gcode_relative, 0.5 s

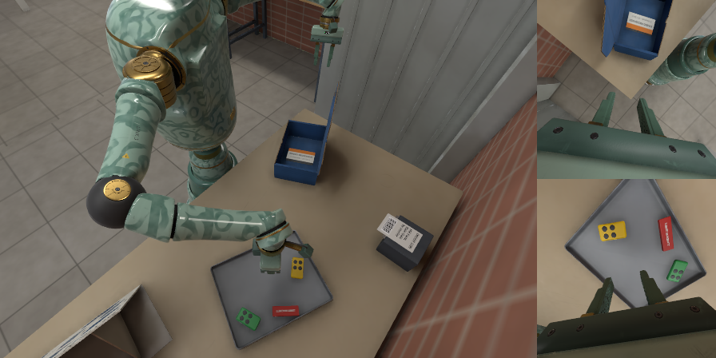R 379 -494 120, -1 0 -100, 14 -99 0, 47. L 450 251 270, -2 -26 -96, -100 6 1, 39. Base. Camera 428 -728 836, -12 57 -81, 98 18 -2

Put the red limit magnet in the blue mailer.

T1 G91 G1 X-1.5 Y-94.9 Z-34.8 A0.2 B0.2 C3.1 S41.9
